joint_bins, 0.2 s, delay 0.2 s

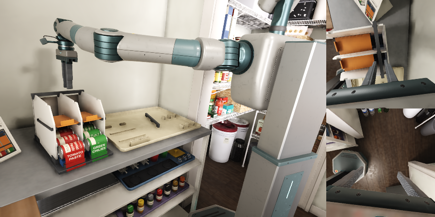R joints 21 109 -54 139 -102 56 -139, 278 -497 143, 0 0 -100, 0 -100 0, 128. L joints 78 83 -66 62 -97 100 -88, 454 815 271, 0 0 -100, 91 40 0, 28. Torso joints 764. Base. Camera -527 752 467, 87 -40 -29, -39 -92 10

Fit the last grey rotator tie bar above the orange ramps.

128 128 128 128 128 128 128 255 126 124 130 152 131 130 173 65 128 128 128 128
